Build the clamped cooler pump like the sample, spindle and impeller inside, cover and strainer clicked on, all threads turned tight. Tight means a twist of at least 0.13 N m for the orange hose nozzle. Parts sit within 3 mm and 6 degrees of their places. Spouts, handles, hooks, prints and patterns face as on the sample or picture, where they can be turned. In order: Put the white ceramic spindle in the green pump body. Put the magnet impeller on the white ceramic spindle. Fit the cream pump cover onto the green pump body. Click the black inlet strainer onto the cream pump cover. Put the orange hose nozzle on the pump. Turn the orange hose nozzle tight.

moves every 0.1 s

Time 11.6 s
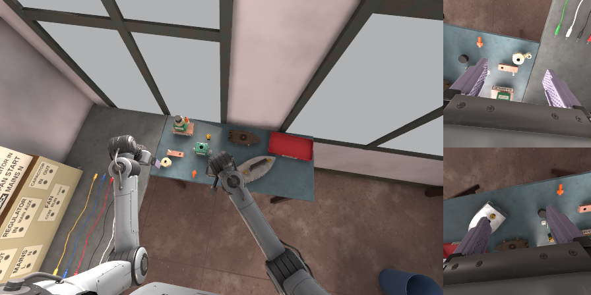C568 R499707296500600500401500517094e544648217 L417699309500600500401500517094e433651220

hold
B502502502
B508506507
B516512513
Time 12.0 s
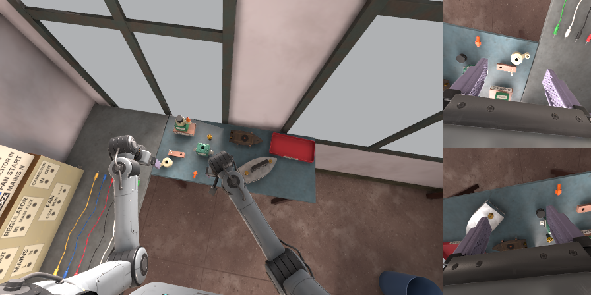C569 R499706295500600500401500515094e546648216 L417699306500600500401500515094e435651217

B523519519
B530525525
B536529530
B541533535
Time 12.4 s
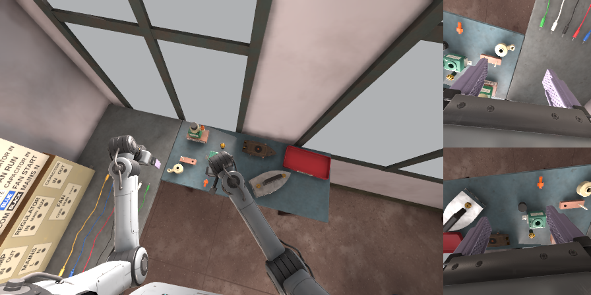C568 R498707299500600500401500515094e546649217 L416699310500600500401500515094e435652220

B545537539
B547540541
B549542543
B550543544
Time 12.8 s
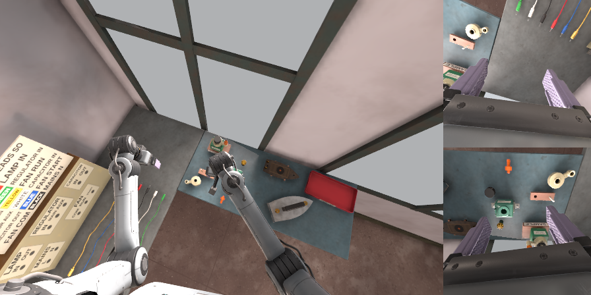C569 R497706298500600500401500515094e545648216 L414699309500600500401500515094e434651219

B550543543
B549541542
B546538540
B542535536
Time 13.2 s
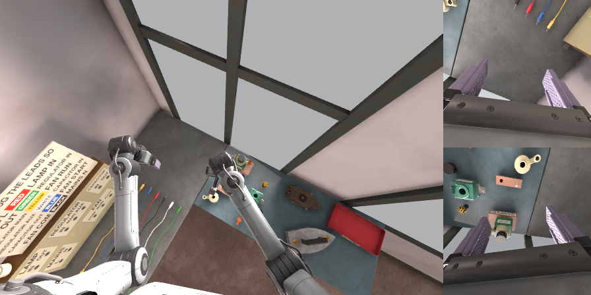C569 R498707293500600500401500515094e546649211 L415700304500600500401500515094e435652213

B538532532
B533527528
B526521523
B519515517
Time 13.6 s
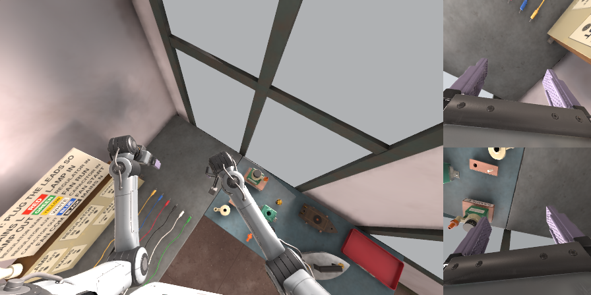C569 R494707292500600500401500515094e541649213 L412699304500600500401500515094e430652214

B512510510
hold
hold
hold
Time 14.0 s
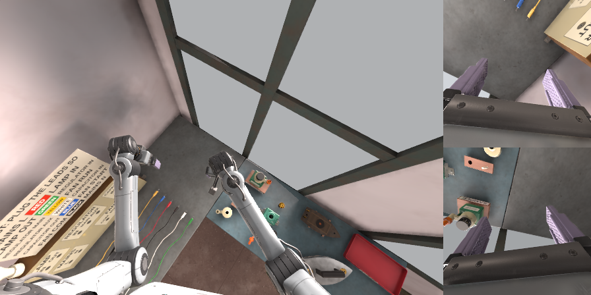C569 R501707293500600500401500516094e546649215 L418699305500600500401500516094e435652217

hold
hold
hold
R505507494500498500460
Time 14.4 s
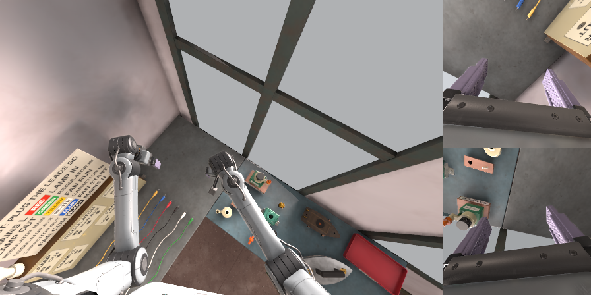C569 R500707293500600500401500515094e546649215 L418699305500600500401500516094e435652217

R510514487500496500460
R517523479500494500460
R521530474500492500460
R523535471500491500463
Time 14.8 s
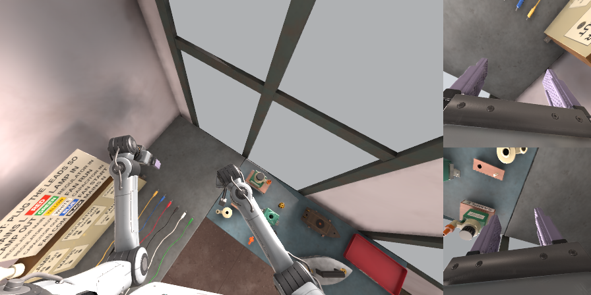C569 R509719283500600500400500505051e552651206 L418699305500600500401500516094e435652217

R523537471500490500500
R521540474500490500500
R519543477500491500500
R515544482500491500500
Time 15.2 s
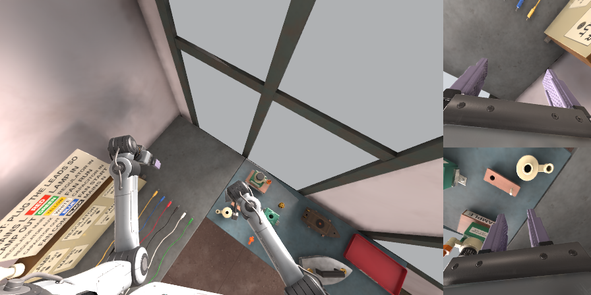C569 R518737272500600500401500490036e559652198 L418699305500600500401500516094e435652217

R511544487500491500500
R506536493500493500500
R502524497500495500500
R500512499
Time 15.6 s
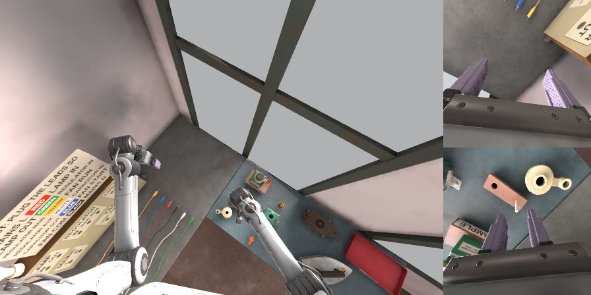C569 R520751269500600499402500480036e560652201 L418699305500600500401500516094e435652217

hold
R500500500
R500500500
R500502500
R500510499
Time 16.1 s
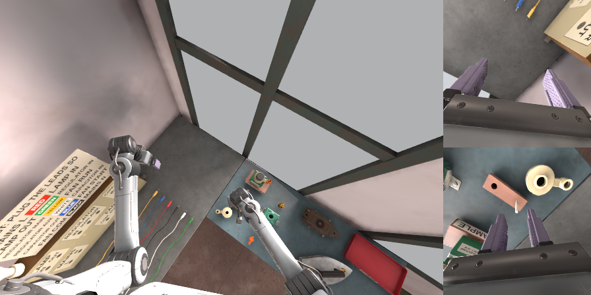C569 R520752269500600499402500480036e559651202 L418699305500600500401500516094e435652217

R501519499
R500520499
R500515500501500501500
R500508500
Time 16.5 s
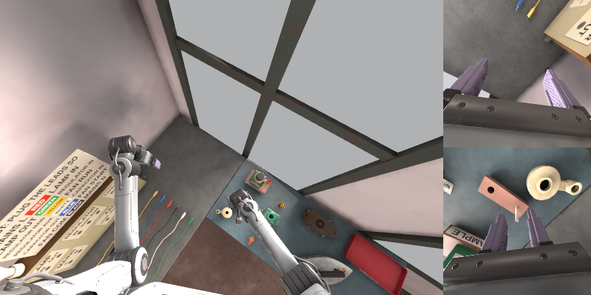C569 R520760269500600500402500480036e557651206 L418699305500600500401500516094e435652217

R500503499500500500500
hold
R500499500500500500464
hold
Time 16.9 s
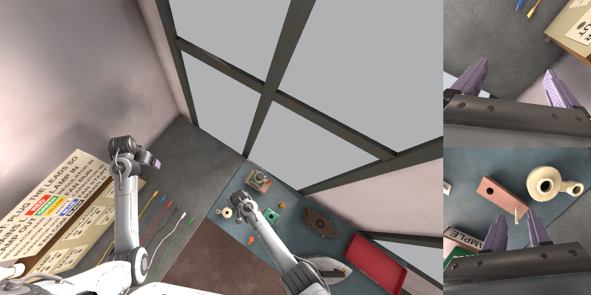C569 R520760269500600500402500480036e557651206 L418699305500600500401500516094e435652217

hold
hold
hold
hold
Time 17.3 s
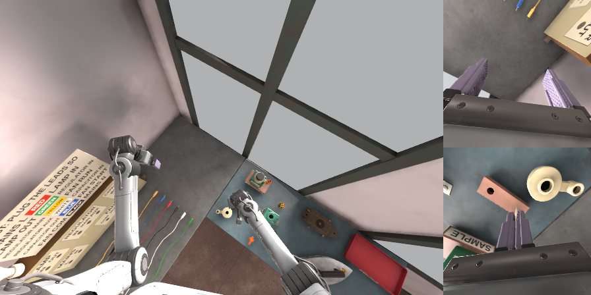C569 R520760269500600500402500480004e557651206 L418699305500600500401500516094e435652217

hold
hold
R500489500
R502477500
R513468495500498500500
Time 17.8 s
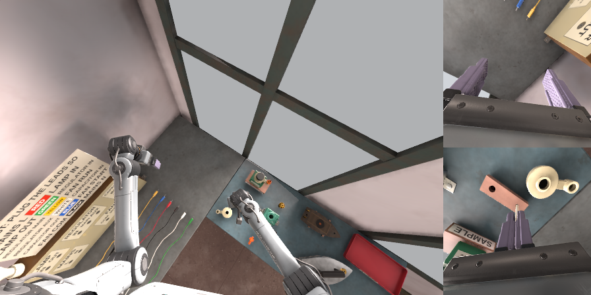C569 R520755269500600500402500480004e559651202 L418699305500600500401500516094e435652217

R526463490500497500500
R540467485500495500500
R549473483500493500500
R554480481499492499500
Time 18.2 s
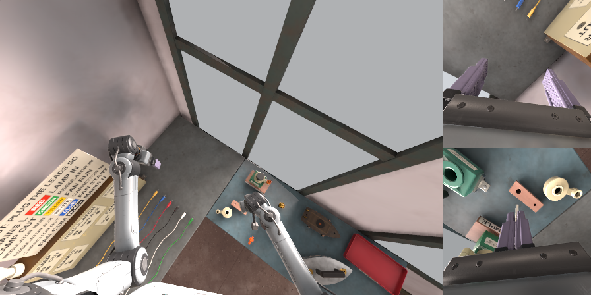C569 R536741263499600501404499473004e569650186 L418699305500600500401500516094e435652217

R556487480499492499500
R556494480500492500500
R553501481500493500500e517492481
R537511486500495500500e518494493
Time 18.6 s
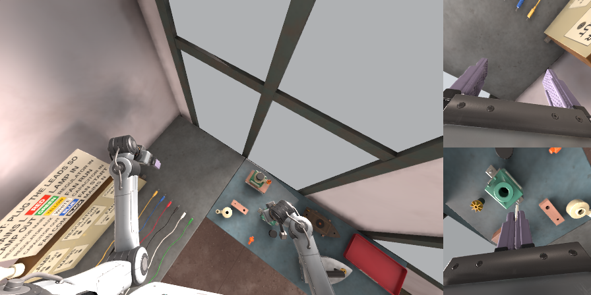C569 R560737254500600500408500462004e576647175 L418699305500600500401500516094e435652217

R520518493500496500500e514497502
R507513497
R502504500
hold
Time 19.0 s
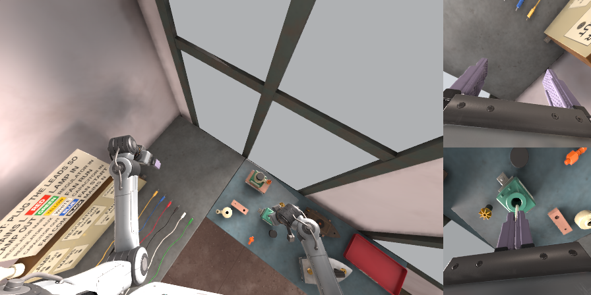C569 R566742252499600500409500458004e580646175 L418699305500600500401500516094e435652217

R500500500
R500502499
R501509499
R501517498
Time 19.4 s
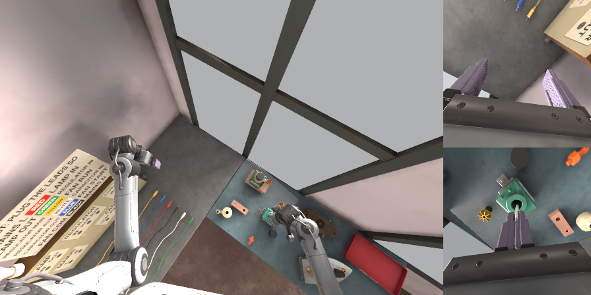C569 R566745252500600500409500458004e580646176 L418699305500600500401500516094e435652217

R501522499
R500524499
R500519500
R500513500500500499500
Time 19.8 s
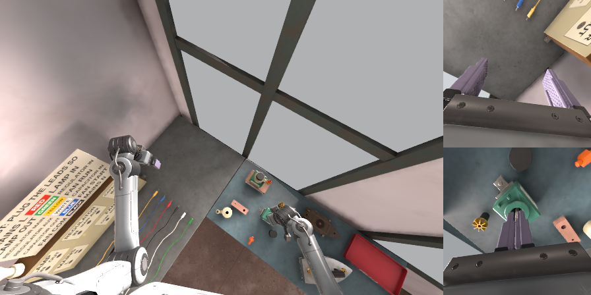C569 R566755252500600500409500458004e581647180 L418699305500600500401500516094e435652217

R500510500
R500509500
R500510498
R500509498
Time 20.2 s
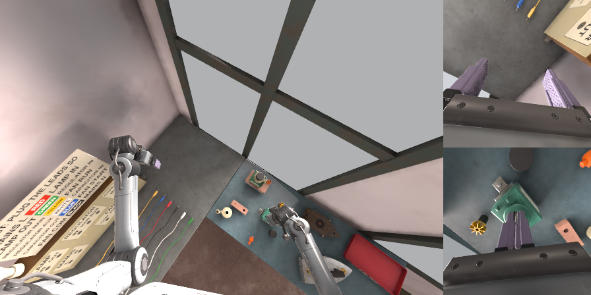C569 R566757252500600500409500458004e581647183 L418699305500600500401500516094e435652217

R499509497
R499509497500500500500
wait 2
R500505498
R500501499500500500515
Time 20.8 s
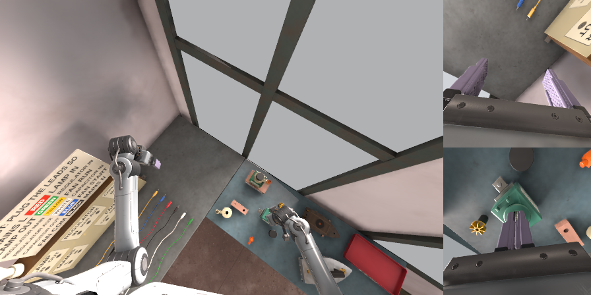C569 R566757252500600500409500458004e581647182 L418699305500600500401500516094e435652217

R500500500
hold
hold
hold
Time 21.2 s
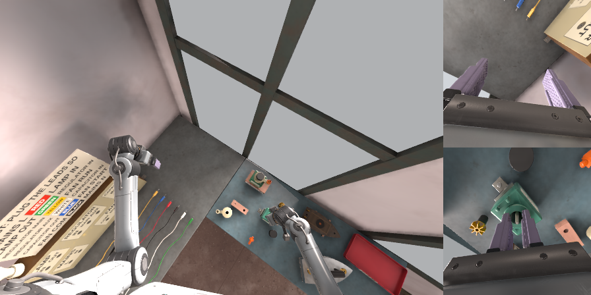C569 R566757252500600500409500458019e581647183 L418699305500600500401500516094e435652217

hold
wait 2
R501489501
R505479504500500500530
R519480515
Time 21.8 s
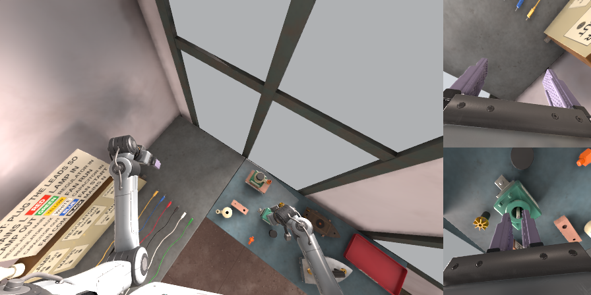C569 R567753252500600500409500458019e581647181 L418699305500600500401500516094e435652217

R532488527
R537502532
R533515528
R521522517
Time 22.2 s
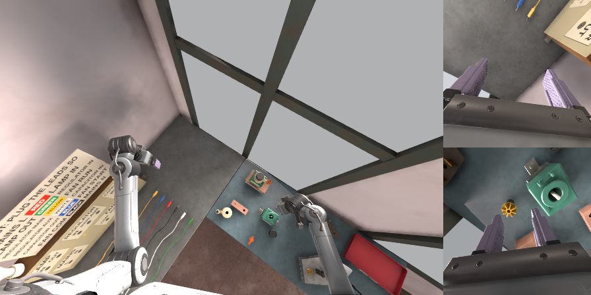C569 R582753265500600500409500458049e584647192 L418699305500600500401500516094e435652217

R509522507
R501515500
hold
hold
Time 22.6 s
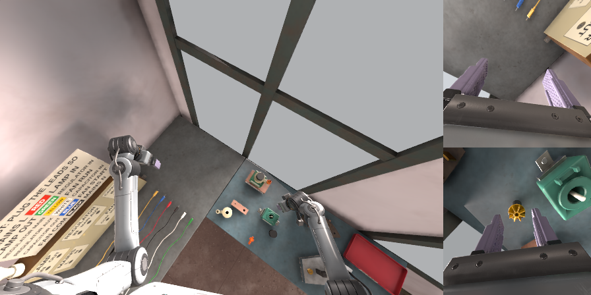C569 R584759266500600500409500458049e584648198 L418699305500600500401500516094e435652217

hold
R500500500
hold
R500503500
R500509500
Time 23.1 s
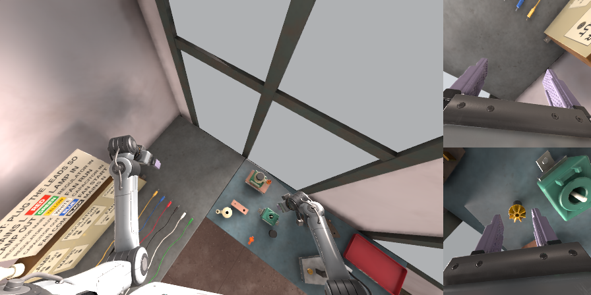C569 R584760266500600500409500458049e584648199 L418699305500600500401500516094e435652217

R500512500
R500512500
R500509500
R500504500
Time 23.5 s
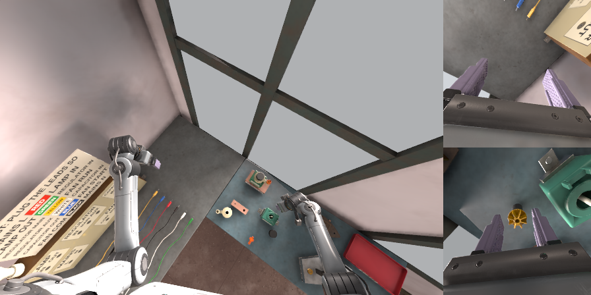C569 R584765266500600500409500458049e583648203 L418699305500600500401500516094e435652217

hold
hold
R499500500500500500478
hold
hold
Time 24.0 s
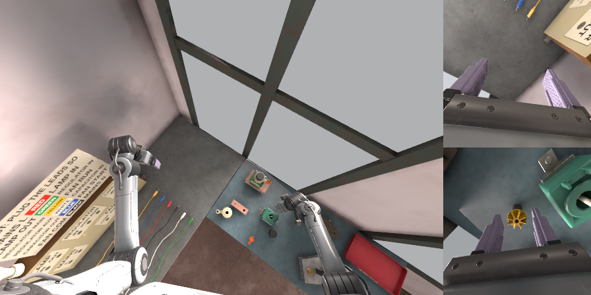C569 R584765266500600500409500458049e582648203 L418699305500600500401500516094e435652217

hold
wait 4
R501500500500500500495
hold
hold
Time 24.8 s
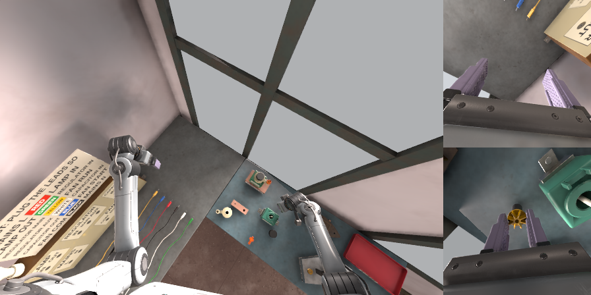C569 R584765266500600500409500458031e582648203 L418699305500600500401500516094e435652217

R500500500
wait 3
R500490500
R500479500
R499467498
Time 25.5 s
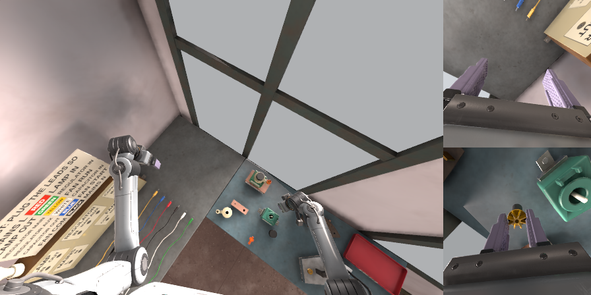C569 R584758266500600500409500458031e584648199 L418699305500600500401500516094e435652217

R495456496
R488453490500499501500
R480459483500498501500
R470475475499498500500
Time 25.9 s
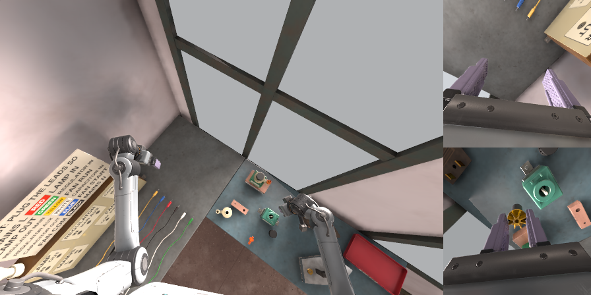C569 R577740261500600501410500456031e582647184 L418699305500600500401500516094e435652217

R464491471
R470505477500499500500
R483512486
R494509495
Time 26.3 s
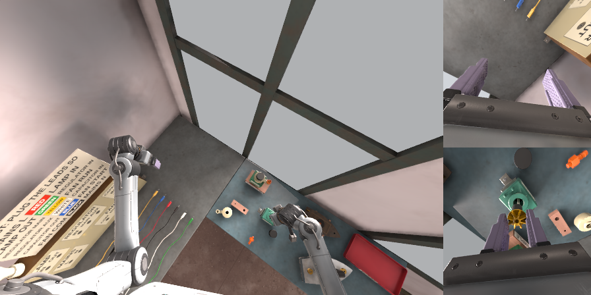C569 R567742252500600500411500455031e582646176 L418699305500600500401500516094e435652217

R497503499
hold
hold
R500505500
R499510500
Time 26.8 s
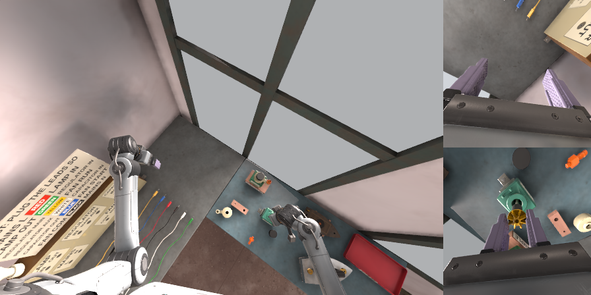C569 R566743252500600500411500455031e582646176 L418699305500600500401500516094e435652217

R500515500
R501519500
R500522501
R500523500
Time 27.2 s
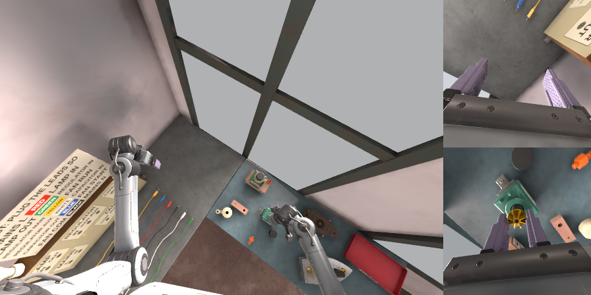C569 R566752252500600500411500455031e583646180 L418699305500600500401500516094e435652217

R500519500
R500513500
R500507500
hold
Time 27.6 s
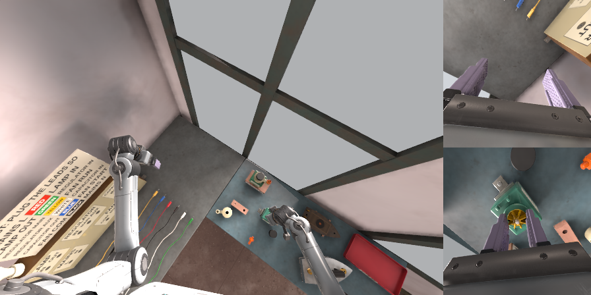C569 R566758252500600500411500455031e582647184 L418699305500600500401500516094e435652217

hold
hold
R500500500
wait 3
R500500500500500500511
hold
hold
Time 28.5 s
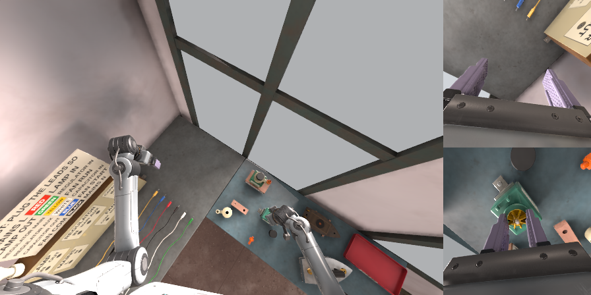C569 R566758252500600500411500455038e582647184 L418699305500600500401500516094e435652217

hold
hold
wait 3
R499490500
R494481500
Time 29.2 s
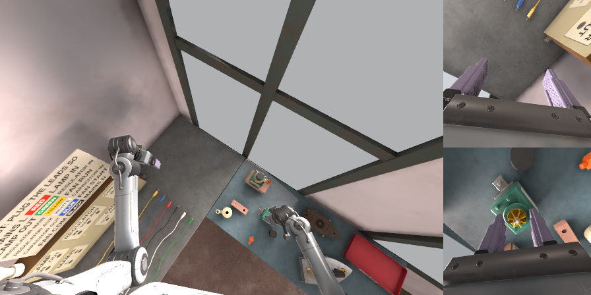C569 R566756252500600500411500455042e582647183 L418699305500600500401500516094e435652217

R479481501500505500500
R462486503500511500500
R452494504500516500500
R450501504500520500500
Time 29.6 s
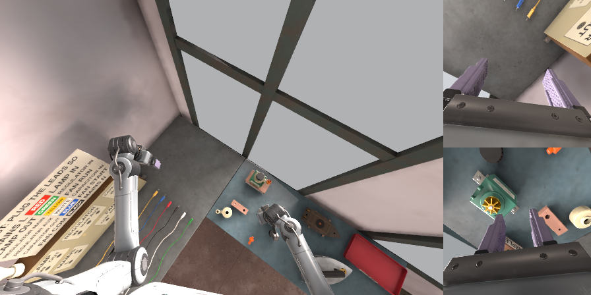C569 R551750253500600500405500469042e576648180 L418699305500600500401500516094e435652217

R451506505500521500500
R450509505500521500500
R451511505500521500500
R451512504500521500500
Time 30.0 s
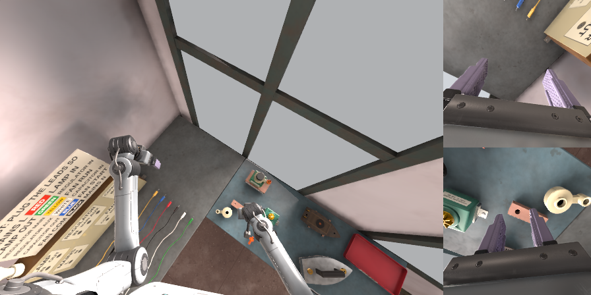C569 R529754255500600500400500502042e563651185 L418699305500600500401500516094e435652217

R453514504500521500500
R457515504500520500500
R468516503500516500500
R480514502501510500500
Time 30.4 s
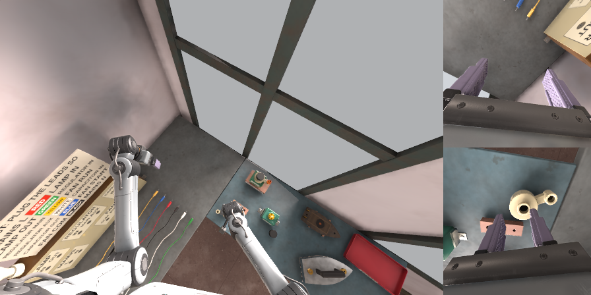C569 R511760256500600500405500531042e547651194 L418699305500600500401500516094e435652217

R491508500501505500500
hold
hold
hold
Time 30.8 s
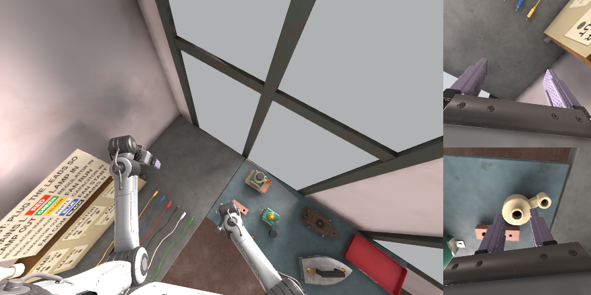C569 R508762257500600500406500535042e545651196 L418699305500600500401500516094e435652217

R501506500
R501512501
R501512502
R501510501
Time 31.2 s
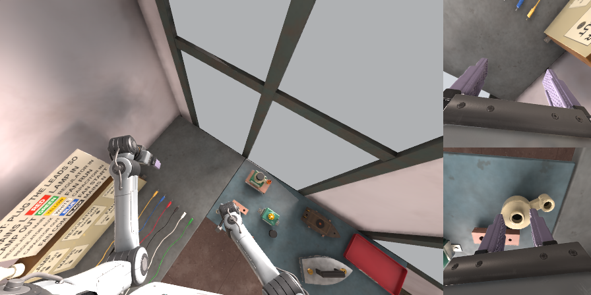C569 R509767257500600500406500535042e543650200 L418699305500600500401500516094e435652217

R501507499499500500500
hold
R499500501500500500460
R500500500500500500460
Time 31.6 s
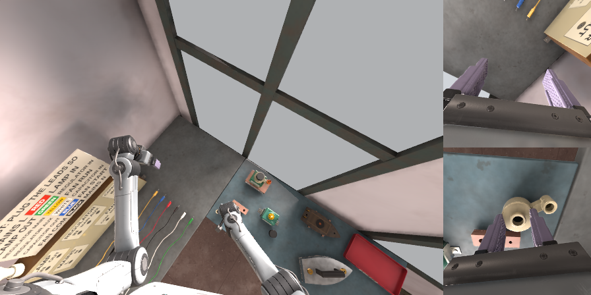C569 R509768257500600500406500535042e543650201 L418699305500600500401500516094e435652217

R500500500500500500460
R500500500500500500463
hold
hold
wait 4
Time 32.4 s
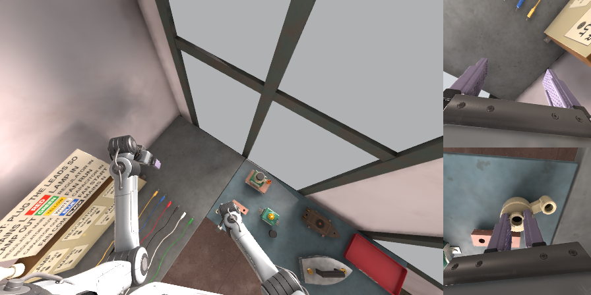C569 R509768257500600500406500535024e543650201 L418699305500600500401500516094e435652217

R500490500
R502478500500498500500
R510470499500491500500
R520468498500482500500
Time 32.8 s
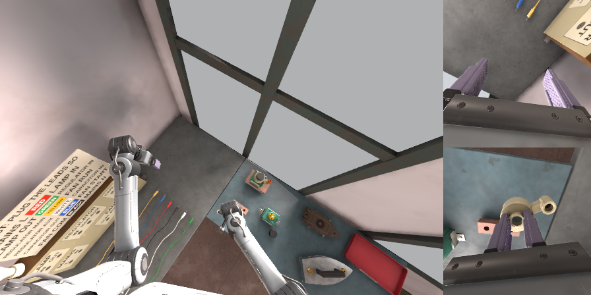C569 R512758257500600500403500526024e548651194 L418699305500600500401500516094e435652217

R525475497500474500500
R526484497500469500500
R526488498500467500500
R526489498500466500500
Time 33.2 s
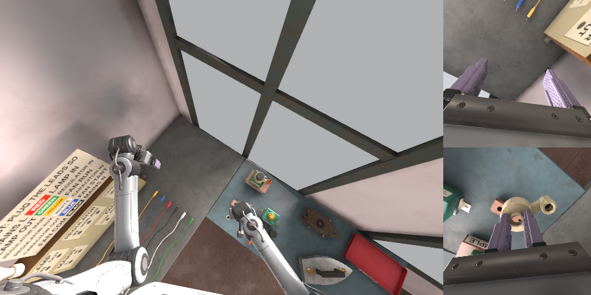C569 R523750256500600500402500478024e562651188 L418699305500600500401500516094e435652217

R525489498500466500500e531497499
R524489498500467500500
R525490498500467500500
R525491498499467500500
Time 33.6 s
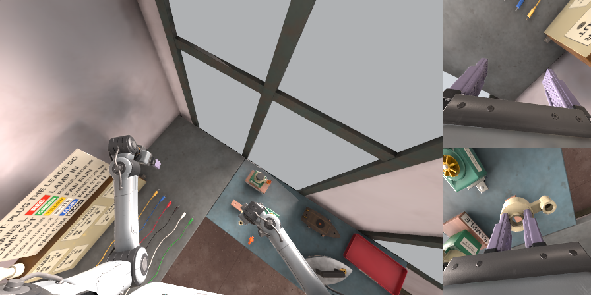C569 R534745254500600500426500432024e575649187 L418699305500600500401500516094e435652217

R526492498499467500500
R526492499500467500500
R526494498500467500500
R526496497500467500500
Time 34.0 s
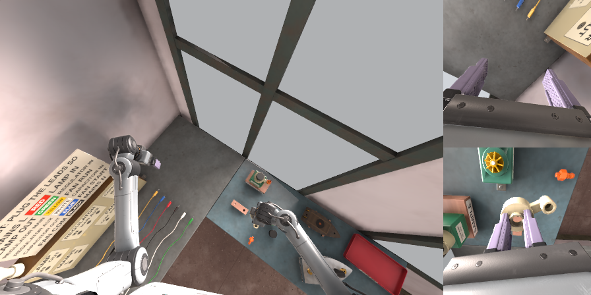C569 R546742254500600500470500405024e587646189 L418699305500600500401500516094e435652217

R526497498500467500500
R527498498500467500500
R527499498499467500500
R526501497499467500500
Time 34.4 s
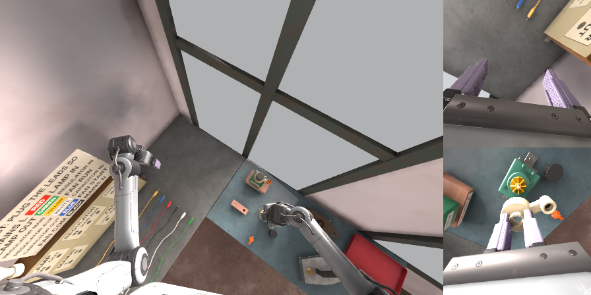C569 R558741253500600500521500402024e600641194 L418699305500600500401500516094e435652217

R525503498500468500500
R524505498500469500500
R516508499500475500500
R508509499500483500500
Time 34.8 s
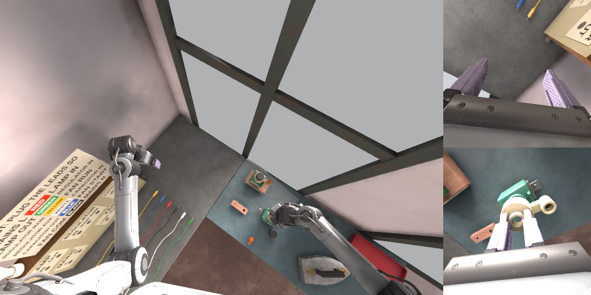C569 R566744252500600500560500420024e608635199 L418699305500600500401500516094e435652217

R502506499500491500500
hold
hold
hold
R500508500500500500500
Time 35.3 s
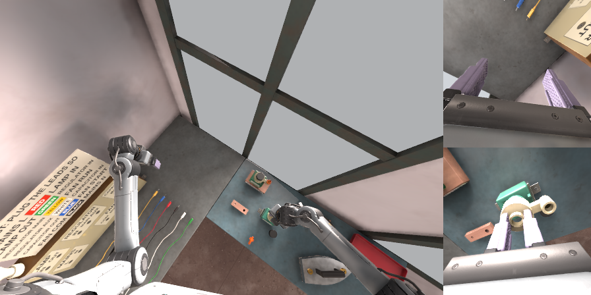C569 R567745252500600500564500423024e608635200 L418699305500600500401500516094e435652217

R499515500500499500500
R499516501
R500513500
R500511499
